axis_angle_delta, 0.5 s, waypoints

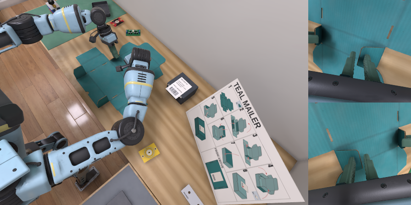R 639 -92 62, 6 41 -91, 15 90 41, 21. L 663 54 63, -7 -41 -91, 14 90 -42, 20. Base. Camera 294 -505 769, 37 26 -89, 65 -76 5

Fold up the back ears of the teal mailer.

right position: 0.4 2.6 -3.3; rotation: 0.32 -0.94 0.11 0.3; gripper: 2.0
left position: -0.4 -2.6 -3.4; rotation: -0.47 -0.88 0.09 0.2; gripper: 2.0
base: 0.0 0.0 0.0
